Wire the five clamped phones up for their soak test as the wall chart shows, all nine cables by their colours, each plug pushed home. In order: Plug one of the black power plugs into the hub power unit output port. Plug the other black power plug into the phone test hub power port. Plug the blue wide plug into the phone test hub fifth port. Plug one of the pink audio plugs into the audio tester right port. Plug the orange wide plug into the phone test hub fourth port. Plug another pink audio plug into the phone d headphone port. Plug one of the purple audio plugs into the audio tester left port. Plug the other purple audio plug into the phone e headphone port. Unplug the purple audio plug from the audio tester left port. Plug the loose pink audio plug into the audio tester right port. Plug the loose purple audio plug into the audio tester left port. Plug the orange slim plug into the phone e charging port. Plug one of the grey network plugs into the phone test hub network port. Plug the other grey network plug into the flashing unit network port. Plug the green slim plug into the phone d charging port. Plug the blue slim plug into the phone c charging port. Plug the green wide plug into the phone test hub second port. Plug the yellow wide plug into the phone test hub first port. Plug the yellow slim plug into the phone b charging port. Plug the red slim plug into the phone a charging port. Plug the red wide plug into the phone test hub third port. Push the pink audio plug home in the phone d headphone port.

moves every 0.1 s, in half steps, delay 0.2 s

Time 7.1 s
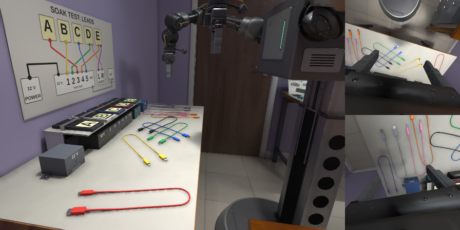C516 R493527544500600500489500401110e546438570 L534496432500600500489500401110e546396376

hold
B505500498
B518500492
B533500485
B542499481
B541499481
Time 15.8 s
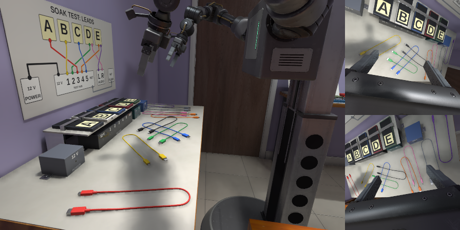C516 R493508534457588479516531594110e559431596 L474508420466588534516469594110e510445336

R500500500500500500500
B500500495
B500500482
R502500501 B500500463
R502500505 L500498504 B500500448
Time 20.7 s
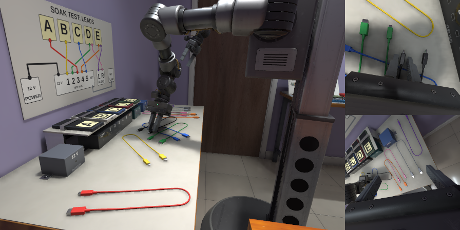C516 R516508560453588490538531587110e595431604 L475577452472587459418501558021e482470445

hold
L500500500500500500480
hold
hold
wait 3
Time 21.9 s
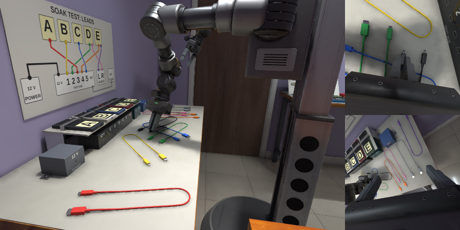C516 R516508560453588490538531587110e595431604 L475575452471587459419501558010e482468445

L496414500500536500500
L492406494500550500500
L485410480500556500500
L474428460500558500500
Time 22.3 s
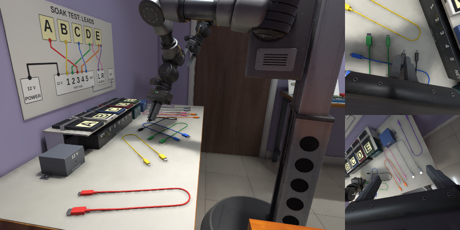C516 R516508560453588490538531587110e595431604 L474559452463587467433500574010e482452441

L466454443500558500500
L461476430500558500500
L461492426500556500500e469508342
L461498426500556500500e475532305
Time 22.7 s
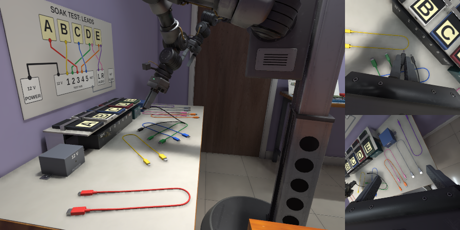C516 R516508560453588490538531587110e595431604 L468548442453587484468500595010e479441422

L463502425500558500500e493558274
L462500422502558501500e525576246
L462500422502556501500e558588250
L463498420502552501500e586578276
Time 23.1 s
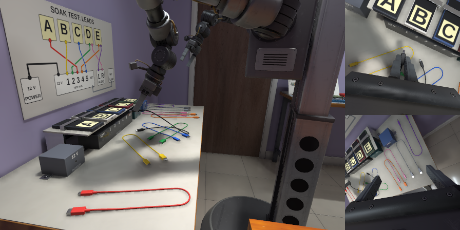C516 R516508560453588490538531587110e595431604 L461548427451587503507500600010e477451379

L466498424500548500500
L472498440501538503500
L483500469499522502500
L493500490
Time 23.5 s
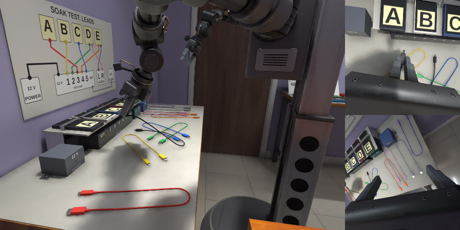C516 R516508559453588490538531587110e595431604 L454548412454587519538500593010e494463343

L499498502500502500500
hold
L502500501
hold
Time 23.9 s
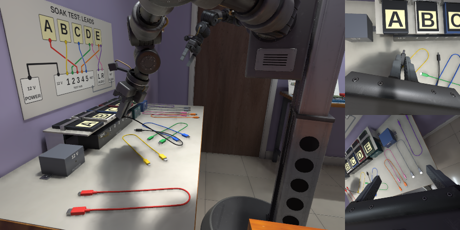C516 R516509560453588490538531587110e595431604 L453548411454587520541500591010e496464340

B500500508
B500500524
R498500499 L499500497 B500500543
B500500556
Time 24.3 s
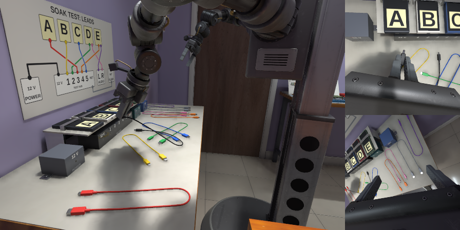C516 R513509558453588488536531588110e591431604 L454548407454587519538500592010e499464337

R497498492 L501502494 B500500561
L502500496 B500500558
B500500548
B500500531
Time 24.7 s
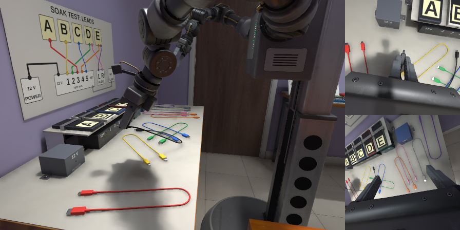C516 R496508538456588481520531593110e565431598 L465548380451587511522500598010e521464319

R502500505 L500498504
R502500505 L498498505
hold
L499500502
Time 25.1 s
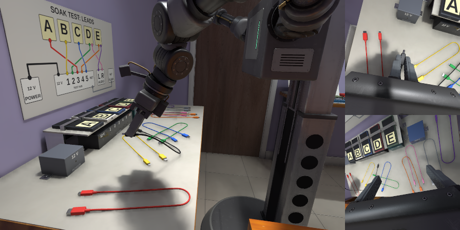C516 R492508532457588478515531594110e557431595 L469548372451587508517500599010e529464315

hold
hold
hold
hold
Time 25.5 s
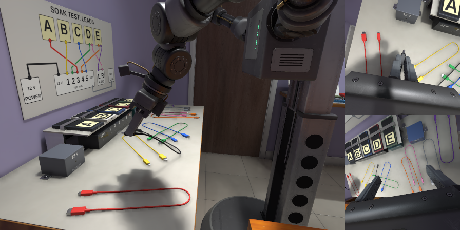C516 R492508533457588478515531594110e557431595 L469548373451587508517500599010e528464315

L495502502
L470514504
L438530506
L413544509
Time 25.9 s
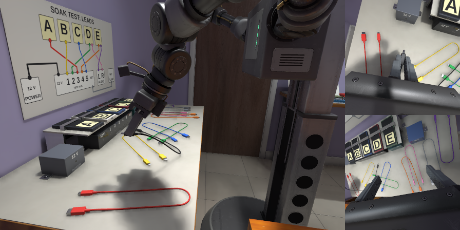C516 R492508533457588478515531594110e557431595 L467549373451587508517500599010e527464316

L401554511
L406564511e439526554
L417568509
L440562506
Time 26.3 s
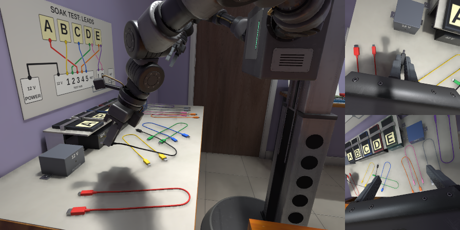C516 R492508533457588478515531594110e557431595 L449560375451587508517500599010e516468325

L463552505
L481538503
L488528501
hold
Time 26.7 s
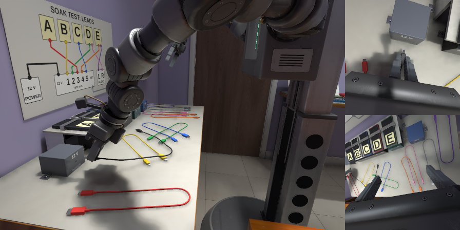C516 R492508533457588478515531594110e558431595 L440571376451587508517500599010e509474332

hold
hold
L491500500500502500500
L479502502
L477502503
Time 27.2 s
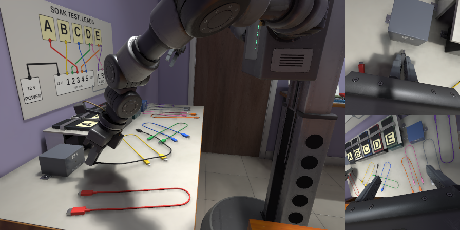C516 R492508533457588478515531594110e558431595 L439572376451587508517500599010e509476333

L479500504
L483498503
L486498502
L487500501
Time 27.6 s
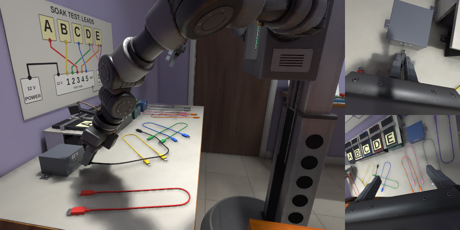C516 R492508533457588478515531594110e558431595 L435573377451587509518500598010e507476336

L486500502
L486500502
L483502503
L479502502
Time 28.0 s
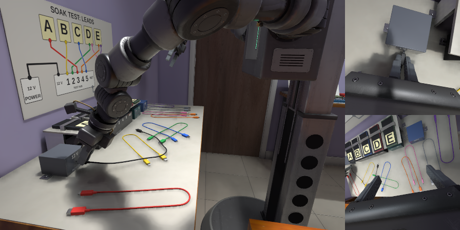C516 R492508533457588478515531594110e557431595 L433572377451587509518500598010e505476337

L477502503
L477502503
hold
hold
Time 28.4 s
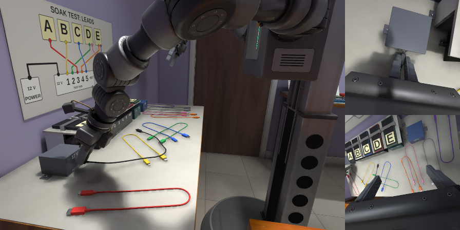C516 R493508533457587478515531594110e557431595 L432572377452587509518500598010e505477339

hold
L493502501
L500500500501500503510
L502500501499500502506
hold
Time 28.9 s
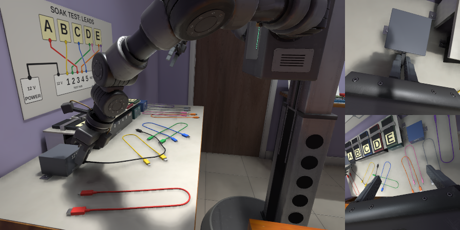C516 R492508533457588478515531594110e558431595 L431572377451587509518500598010e505477338

L502500501
L503496499
L508486497
L516472498502500501504
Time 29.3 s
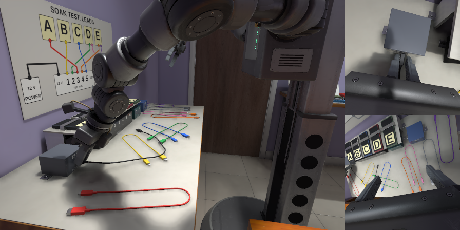C516 R492508533457588478515531594110e558431595 L431572378451587508518501598016e505477338

L531458514e512468483
L546450534500504500500
L553458567500510500500
L555476592498518499500
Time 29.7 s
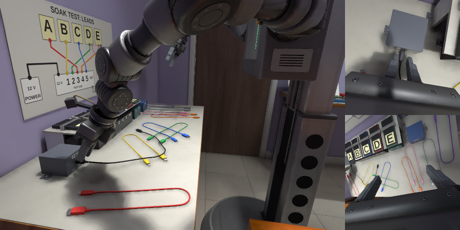C516 R492508532457588478515531594110e557431595 L436566379451586509518500598020e507471335

L552488610500522500500
L551494612500526500500
L551496612501528498500e466492548
L553494613501528498500
